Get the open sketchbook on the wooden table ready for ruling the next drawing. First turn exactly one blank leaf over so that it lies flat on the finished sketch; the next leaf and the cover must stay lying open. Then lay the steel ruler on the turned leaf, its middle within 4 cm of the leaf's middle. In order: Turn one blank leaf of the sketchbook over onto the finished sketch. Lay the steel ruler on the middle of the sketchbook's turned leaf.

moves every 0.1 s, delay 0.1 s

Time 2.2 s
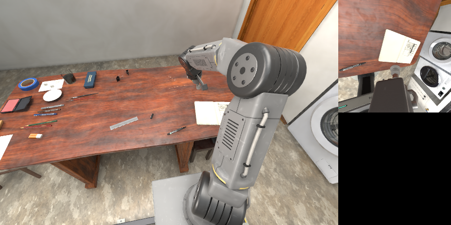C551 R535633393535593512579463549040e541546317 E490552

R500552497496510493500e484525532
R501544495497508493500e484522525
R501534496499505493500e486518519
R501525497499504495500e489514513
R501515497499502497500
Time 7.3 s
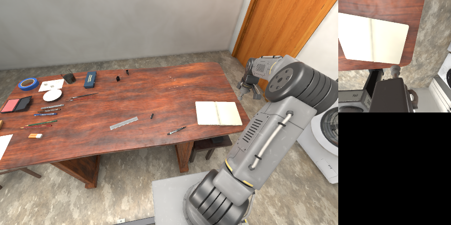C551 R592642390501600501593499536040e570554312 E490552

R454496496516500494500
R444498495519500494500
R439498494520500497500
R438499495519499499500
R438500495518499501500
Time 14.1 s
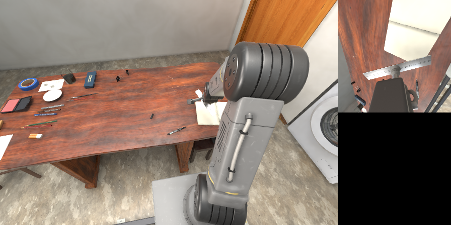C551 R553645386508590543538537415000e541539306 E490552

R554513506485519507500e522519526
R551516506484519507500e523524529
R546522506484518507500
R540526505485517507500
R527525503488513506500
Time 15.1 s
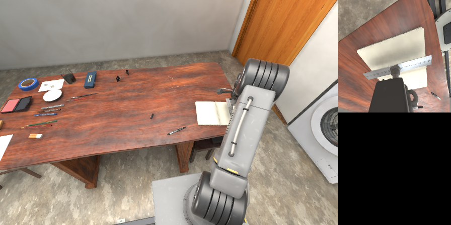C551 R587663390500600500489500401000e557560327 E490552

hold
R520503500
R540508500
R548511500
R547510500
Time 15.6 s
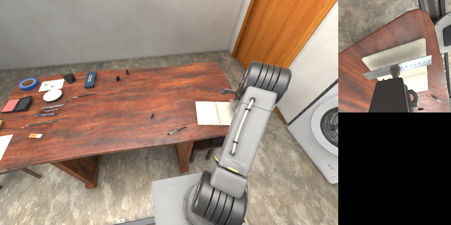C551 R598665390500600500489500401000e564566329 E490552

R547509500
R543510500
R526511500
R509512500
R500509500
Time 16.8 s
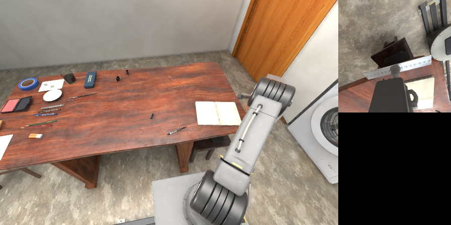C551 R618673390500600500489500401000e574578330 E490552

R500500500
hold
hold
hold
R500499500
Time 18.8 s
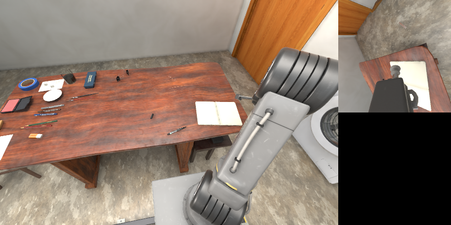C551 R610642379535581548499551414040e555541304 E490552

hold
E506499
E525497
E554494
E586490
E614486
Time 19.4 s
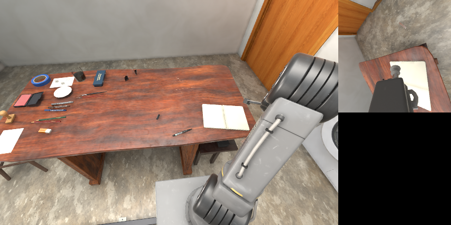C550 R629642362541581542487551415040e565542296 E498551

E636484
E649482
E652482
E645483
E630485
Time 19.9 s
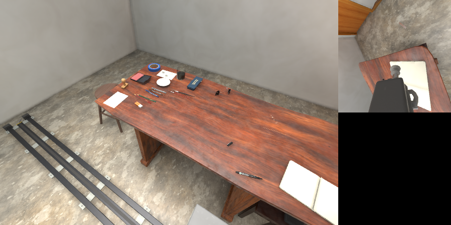C545 R684644234559581502432551448040e591544230 E542545

E606487
E575491
hold
hold
hold
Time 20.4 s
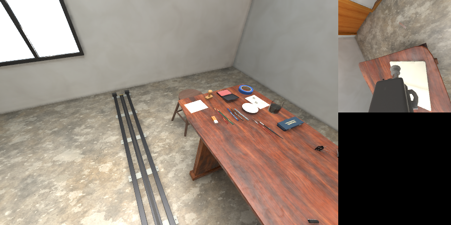C542 R665645148553581475415551485040e581545187 E569542

hold
hold
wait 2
R503500491495491504500
R506501483490483509500
R507503480489480511500
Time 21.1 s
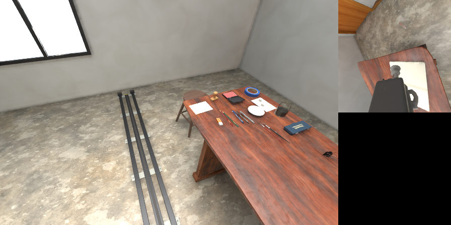C542 R665645144552582475415546475040e582546183 E570542

R507504481490479510500
R506505481490479510500
R506506481490479510500
R507506482490478510500e503513477
R506507481491478510500
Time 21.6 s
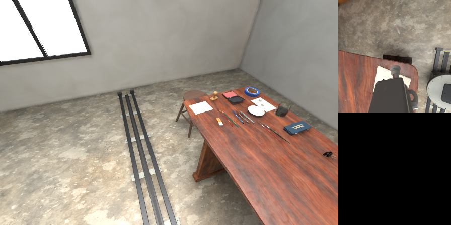C542 R669648133544587478427521435040e584552172 E570542

R505508481491478509500
R505509482491478509500
R505510483492478510500
R506511483492478509500
R506511483493478509500
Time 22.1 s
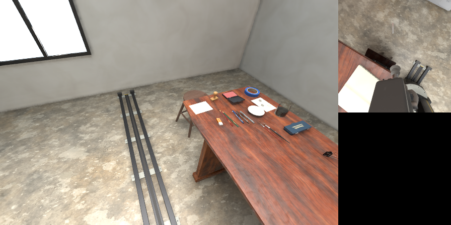C542 R672653123537591480459497409040e587561161 E570542

R505511484493477509500
R505512484493477509500
R505513485494477509500
R505514485494477508500
R504514486494477508500
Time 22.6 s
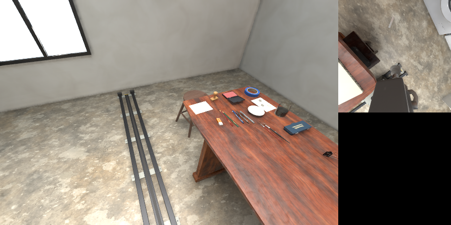C542 R675660114528594483504481402040e590573152 E570542

R504515487495477508500
R504516487496476508500
R503516488496477507500
R503515491496480506500
R502509495497488504500
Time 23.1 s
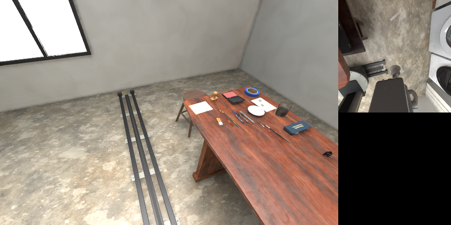C542 R677668107521597486549477416040e594587147 E570542

R501503499499496501500
R500499500500499500500
hold
hold
E499500
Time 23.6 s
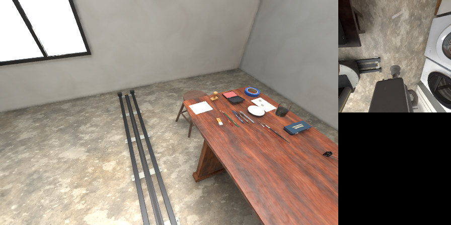C542 R677669106520597486556477420040e594588147 E570542

E488501
E466502
E438504
E409507
E383509
E362511
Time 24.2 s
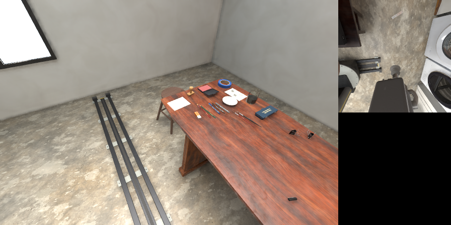C543 R705669163523597492576477439040e614587178 E553543

E346512
E337512
E335512
E340512
E352511
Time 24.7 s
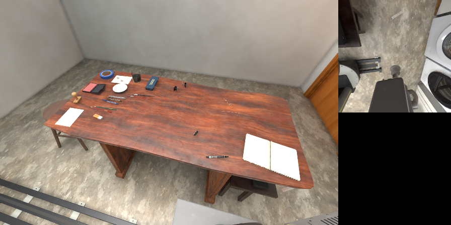C547 R684668343521597513596477518040e613586284 E504547

E370510
E393508
E421506
E452504
hold
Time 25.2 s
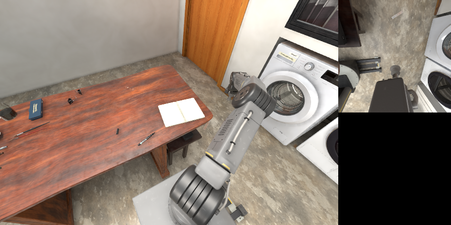C550 R582667431509597522567477571040e559585341 E468550

hold
hold
hold
hold
hold
R505495488502509502500
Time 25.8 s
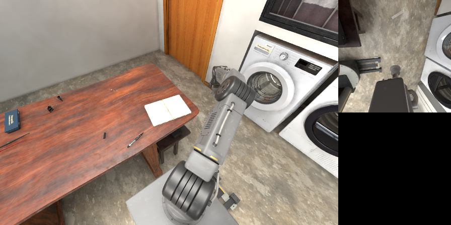C550 R571667435508597523563477574040e554585344 E465550

R510490476505518504500
R510486468507522506500e510465473
R506485465507524507500
R503484463507524508500
R501484463507524509500
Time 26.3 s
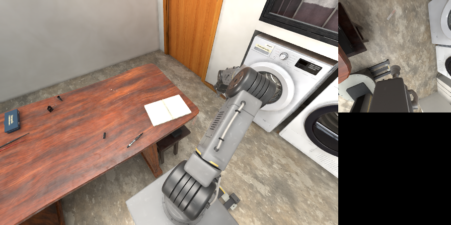C550 R575659418509595531589479540040e556565330 E465550

R499484463507524509500
R496485463507524509500
R493486464507524510500
R492486464507524511500
R490486463506523511500
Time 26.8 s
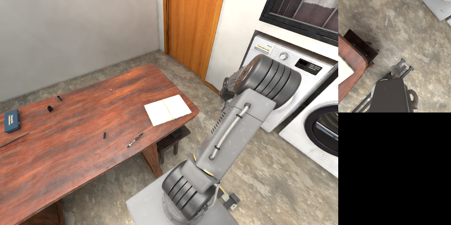C550 R572651397508591541600494492040e550548314 E465550

R488488465506522511500
R487492470506519510500
R488495477505515508500
R493498488502509505500
hold
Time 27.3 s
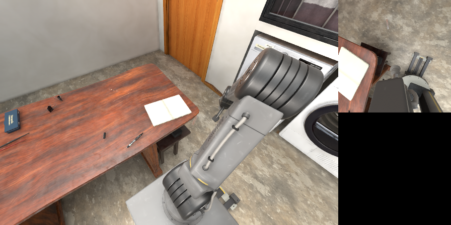C550 R567646383508588547591512461040e544540303 E465550

R500500500
hold
R500500500
hold
R500501500
R500503500
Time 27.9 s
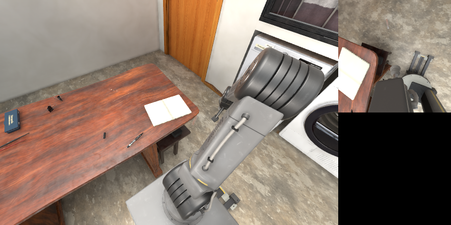C550 R567647383508588546591512461040e544540303 E465550

R500507500e501507500
R500510500e500511499
R500513500e500514499
R500516500e500517499
R500519500e500520499
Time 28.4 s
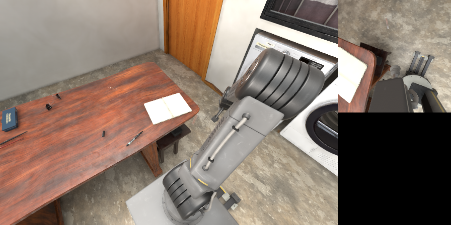C550 R567647383508588546591512461040e545540303 E465550

R500522500e500521501
R500525500e502522503
R500525500e502522503
R500521500e500521501
R500520500e500520500
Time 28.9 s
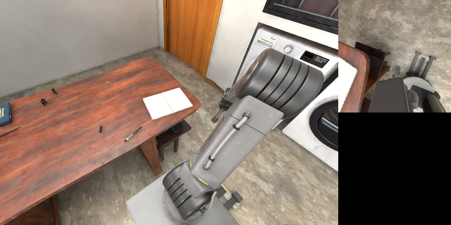C550 R567648383508588546591512461040e545540303 E465550

R500520500e500520500
R500521500e500520500
R500519500e500520499
R500519500e500520499
R500521500e500520501
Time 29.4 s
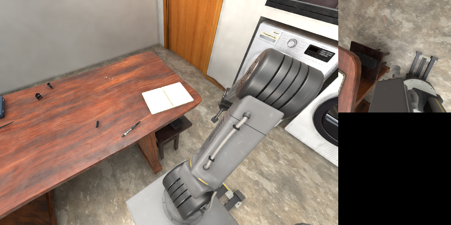C550 R567648383508588546591512461040e545540303 E465550

R500521500e500520501
R500519500e500520499
R500520500e500520499
R500520500e500520500
R500519500e499519500
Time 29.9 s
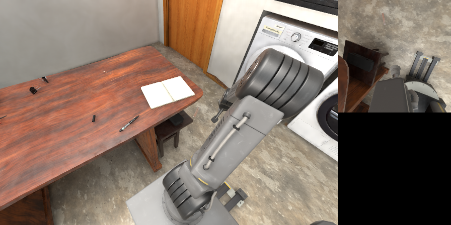C550 R567649383508588546591512461040e545541303 E465550

R500519500e499519500
R500519500e500520500
R500521500e501520500
R500521500e500520500
R500519500e499520499
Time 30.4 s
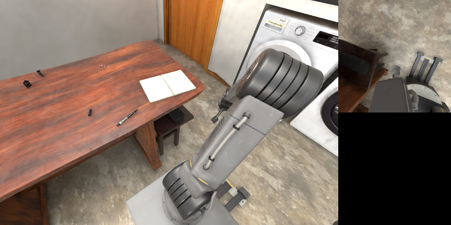C550 R567649383508588546591512461040e545541304 E465550

R500520500e500520499
R500520500e500520500
R500520500e500520500
R500519500e500520500
R500520500e500520500
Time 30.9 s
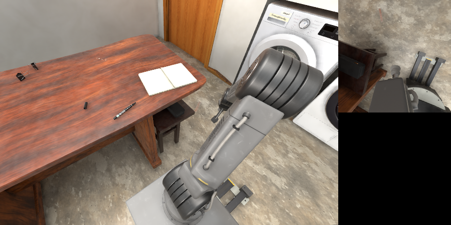C550 R567648383508588546591512461040e545540303 E465550

R500520500e500520500
R500520500e500520500
R500520500e500520500
R500520500e500520500
R500520500e500520500
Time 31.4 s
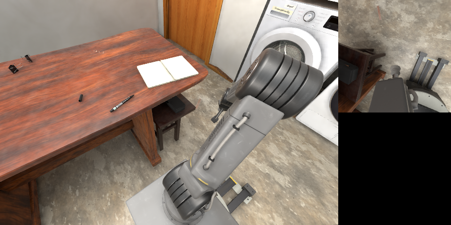C550 R567648383508588546591512461040e545540303 E465550

R500520500e500520500
R500520500e500520500
R500520500e500520500
R500520500e500520500
R500518500e499519499
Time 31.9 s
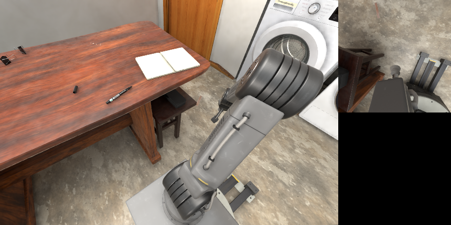C550 R567648383508588546591512461040e545540303 E465550

R500515500e498518497
R500512500e498516497
R500509500e499511498
R500506500e500506500
hold
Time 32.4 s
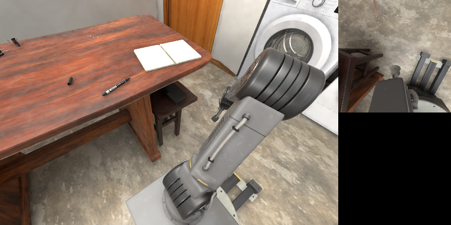C550 R567646383508588546591512461040e544540302 E465550

hold
hold
R499501500
R497504498499502503500
R492508496497505507500
R486513493495507512500
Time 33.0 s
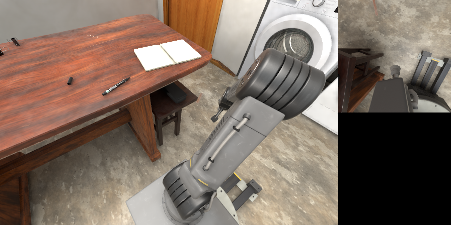C550 R565648382505590544589516457040e545540303 E465550

R479517491494510517500e509506505
R472519489492513522500e510507507
R464519488490514526500e513510507
R458516488489516530500e516512507
R452511490488517534500e517513507
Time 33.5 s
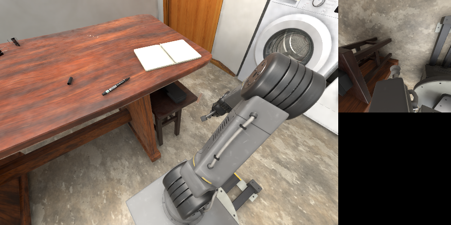C550 R547658376474591531562541433040e552545306 E465550

R449504493489518538500e518515508
R448496498489519540500e519516507
R450488504490519542500e520518507
R456480510491519542500e519519507
R465475515493520542500e519519506
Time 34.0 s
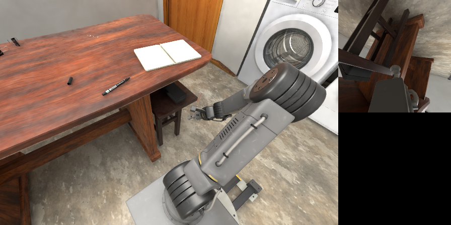C550 R520654376426558534497547412040e561553310 E465550

R476473517495521540500e518519504
R489474517496521537500e517518502
R501479515497521532500e516516500
R510487511497521526500e515514498
R516494506497521521500e513512497
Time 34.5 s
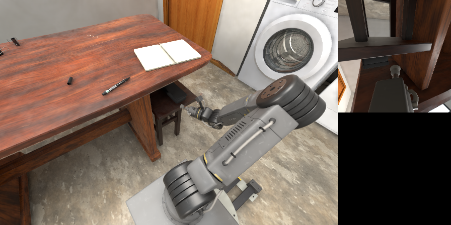C550 R516642385423511563440519422040e569562311 E465550

R518499503497519516500e511510496
R517503500497516512500e508508496
R514503499498512508500e506505497
R509502499498508505500
R505501500499504502500
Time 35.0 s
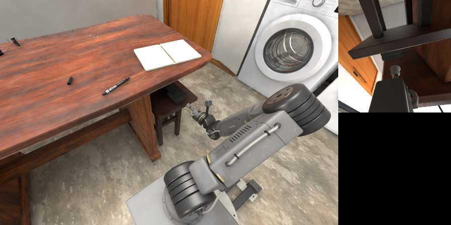C550 R524643385441500581419500441040e573565309 E465550

hold
hold
hold
R494505512500501500500
R488509523500502500500
R486507524
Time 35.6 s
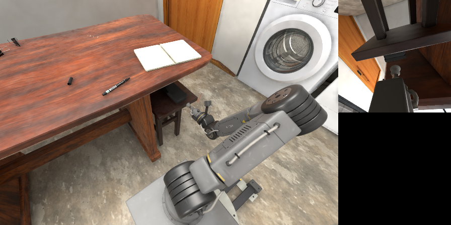C550 R522645390443500582418500443040e573569313 E465550

R488503519
R493501511
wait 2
R500500500
R500500501500500500460
R498500502
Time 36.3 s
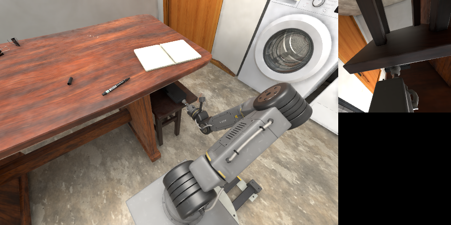C550 R518645396444500583417500444040e572571318 E465550

R497500503
R497500504
R497500505
R497500504
R497500504
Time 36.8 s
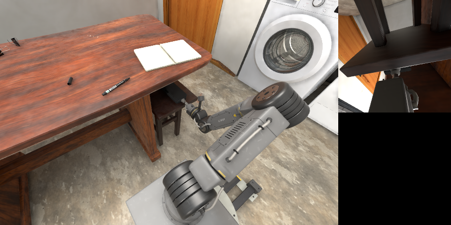C550 R517645398444500583417500444000e572571319 E465550

R498500504
R498500504
R497500503
R498500502
R499500501
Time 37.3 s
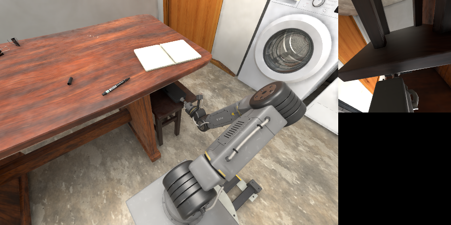C550 R515645400444500583417500444000e571572321 E465550

hold
hold
R501501499500500500540
R502501497
R501502497
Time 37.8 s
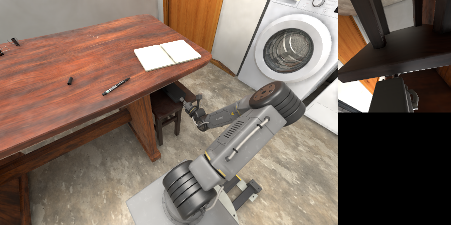C550 R515646400444500583417500444000e571572320 E465550

R500503499500500500493
R498502501500500500469
R498501502
R497500505
R496500506
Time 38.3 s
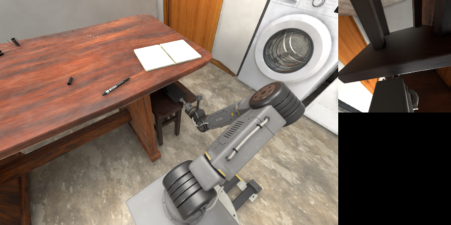C550 R515646400444500583417500444040e571573322 E465550

R497500504
hold
hold
hold
R500498500
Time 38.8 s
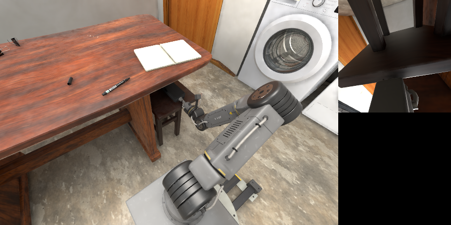C550 R514646401444500583417500444000e571573322 E465550

R501496499
R501495498
R502495497
R503494496
R503494496
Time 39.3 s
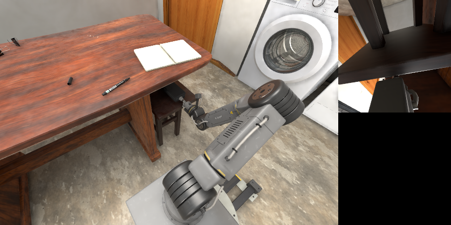C550 R515644400444500583417500444000e570570320 E465550

hold
hold
hold
B500497500
B500489500
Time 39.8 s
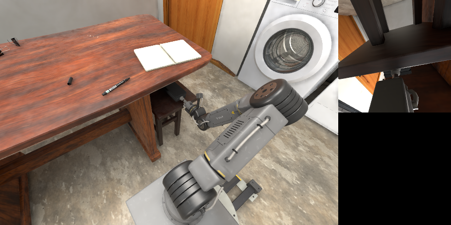C550 R515643399444500583417500444000e570569320 E465550

B500477500
B500464500
B500454500
B500446500
B500441499
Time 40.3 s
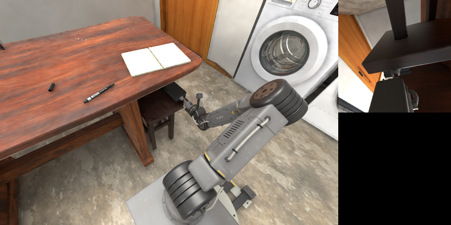C550 R515643399444500583417500444000e570569320 E465550

B500438499
B500437500
B500439500
B500444500
B500451500
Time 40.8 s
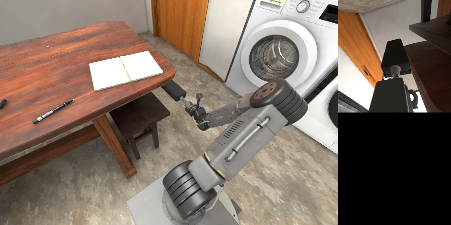C550 R515643399444500583417500444000e570569320 E465550

B500459500
B500469500
B500481500
B500493500
hold
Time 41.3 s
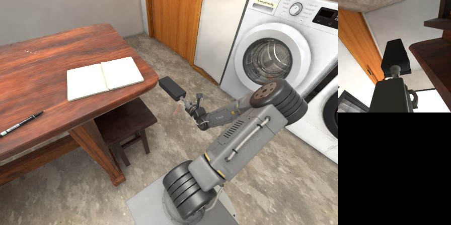C550 R515643399444500583417500444000e570569320 E465550

hold
R500503502 B500499500
R500508506499501500500
R501513510497502499500
R500518513496503498500
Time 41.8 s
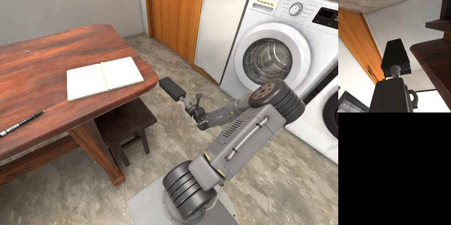C550 R515646402445503583417499445000e570572322 E465550

R500524517495504498500
R501528520494504498500
R501531522493504497500
R500533524492505497500
R500534524492505497500
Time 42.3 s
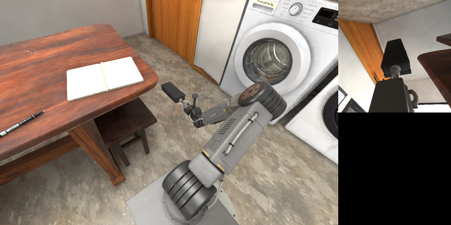C550 R515662414452516586413497452000e567581332 E465550

R501533524493505497500e493522518
R501533524493505497500e491523518
R501534524493505497500e487521519
R501533524493505496500e486521518
R500533524493506497500e486523517
